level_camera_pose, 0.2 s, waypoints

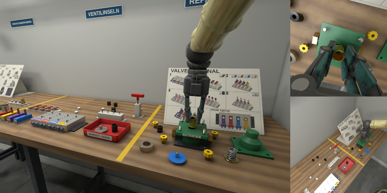R 176 212 494, -1 100 0, 94 1 -34, 23. Base. Camera 321, 0 26 96, 100 1 0
R544553373499600500594501466023 B500500500

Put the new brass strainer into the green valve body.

R544554373499600500594501466017
